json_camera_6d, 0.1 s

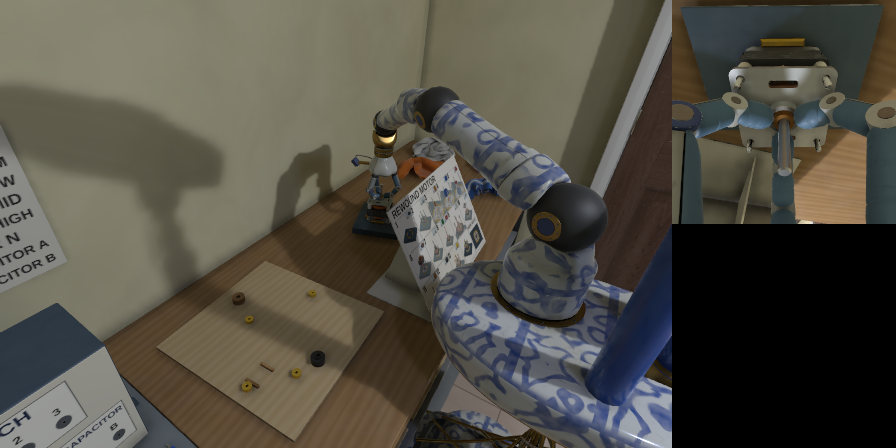R 150 -92 1237, 1 84 54, 72 -37 58, 19, tips 0 -18 132, 15 9 132, -15 8 133. Base. Camera 681, 0 -85 -53
{"arm": {"position": [0.150, -0.092, 1.237], "rotation": [-0.689, -0.385, 0.614, 0.725, -0.374, 0.578], "gripper": 0.019, "thumb": [0.000, -0.018, 0.132], "index": [0.015, 0.009, 0.132], "middle": [-0.015, 0.008, 0.133]}, "base": [0.000, 0.000, 0.000]}

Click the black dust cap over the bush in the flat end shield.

{"arm": {"position": [0.150, -0.092, 1.237], "rotation": [-0.689, -0.385, 0.614, 0.725, -0.374, 0.578], "gripper": 0.022, "thumb": [0.000, -0.019, 0.132], "index": [0.017, 0.010, 0.132], "middle": [-0.016, 0.008, 0.133]}, "base": [0.000, 0.000, 0.000]}
